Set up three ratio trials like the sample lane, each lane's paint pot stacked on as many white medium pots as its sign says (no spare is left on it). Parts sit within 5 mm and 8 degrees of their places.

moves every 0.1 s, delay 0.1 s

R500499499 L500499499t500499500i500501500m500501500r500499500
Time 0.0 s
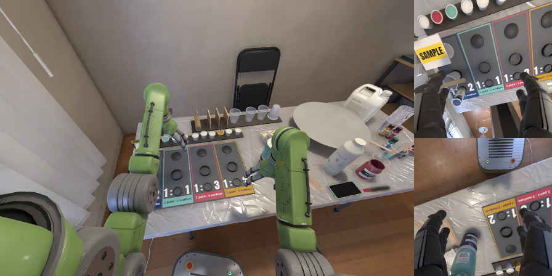C549 R558647320500600500401500514126t518426647i518574647m482574647r482426647e552612248 L458638362500600500599500486126t518574647i518426647m482426647r482574647e455597288

R497497502501500500500 L496501499500502500500t500494500i500506500m500506500r500494500
R493494507502500500500 L489504499500505500500t500489500i500512500m500512500r500488500
R485488515505500500500 L479508498500511500500t500489500i500511500m500511500r500489500
R477482524508500499500 L469511499500516500500t500491500i500511500m500511500r500489500
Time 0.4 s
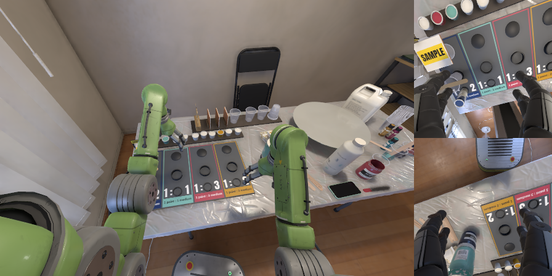C549 R555645324500600503401500514126t518426647i518574647m482574647r482426647e551612251 L453639362500600500598500478110t518563647i518437647m482437647r482563647e453599289

R475477531510500499500 L463514498500519500500t500494500i500511500m500511500r500489500
R479473535511500499500 L462514499500520500500t500495500i500511500m500511500r500489500
R492472535511500499500 L464513498500521500500t500495500i500511500m500511500r500489500e487509500
R508471534512500499500e499499516 L465512499501521500500t500493500i500511500m500511500r500489500e488506501
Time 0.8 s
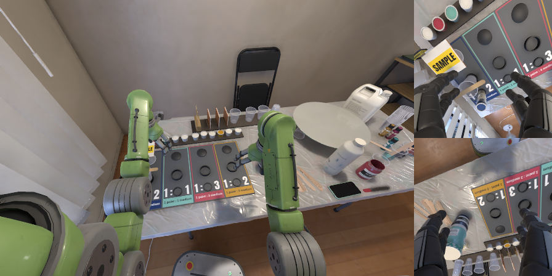C549 R547634338502599517401500514126t518426647i518574647m482574647r482426647e550612261 L439645362501600500588499452089t518555647i518450647m482450647r482550647e448604289

R523473532512500500500e506496521 L465513498501520501500t500492500i500511500m500511500r500489500e493503500
R531474528511500500500 L466513498500520501500t500491500i500511500m500511500r500489500
R530479521509500499500 L466515498500521501500t500491500i500505500m500505500r500495500
R522485515507500499500 L466518499501521500500t500491500i500505500m500505500r500495500
